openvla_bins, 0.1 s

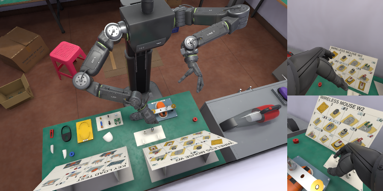R 74 142 983, 39 31 87, 40 79 -46, 21, tips 12 16 104, 13 63 105, 5 37 62, -8 34 55, -18 33 50. L 220 -47 788, -42 87 26, -81 -49 33, 81, tips 13 10 103, 18 -89 104, 3 -89 105, -11 -90 102, -24 -88 86. Base. Camera 1028, 0 -50 -87

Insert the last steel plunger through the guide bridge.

120 140 126 128 127 129 66 128 128 128 128 128 128 128 128 128 128 128 128 128 128 128 128 128 128 128 128 128 255 128 128 128 128 128 128 128 128 128 128 128 128 128 128 128 128 128 128
